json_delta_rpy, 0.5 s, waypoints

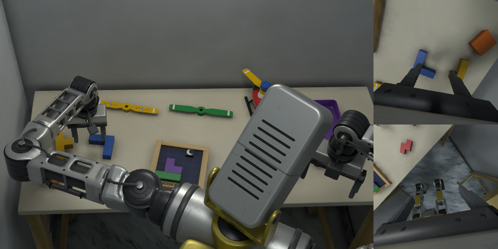R 313 -138 299, 0 0 -100, 0 -100 0, 110. L 301 543 82, 0 -1 -100, -54 84 -1, 68. Base. Camera -560 -125 1448, 59 25 -77, 44 -90 5

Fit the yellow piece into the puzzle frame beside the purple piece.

{"right": {"position": {"x": 0.0, "y": 0.3, "z": -0.1}}, "left": {"position": {"x": -14.2, "y": 88.7, "z": -20.0}, "rotation": {"roll": 0.4, "pitch": -0.2, "yaw": 4.4}}, "base": {"forward": -0.4, "left": 0.0, "turn_left": 0.0}}
